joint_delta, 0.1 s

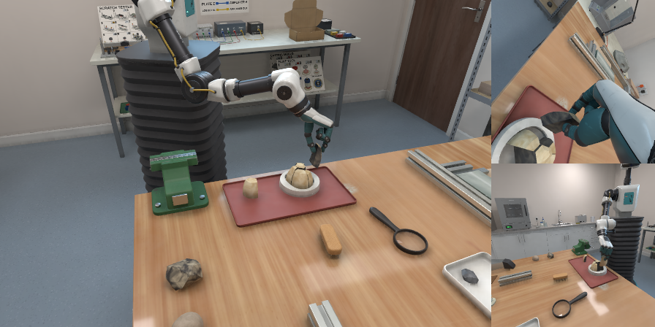R joints 25 11 80 14 -66 -30, 586 -314 130, 10 -24 -97, 92 39 0, 6, tips 15 32 124, 15 61 125, 7 45 63, -10 43 56, -22 42 50. Torso joints 430. Base. Camera 587 -1259 660, -21 82 -54, 97 23 -2

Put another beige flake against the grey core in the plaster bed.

R505508467542516435494t501515495i502486495r500500500l500500500
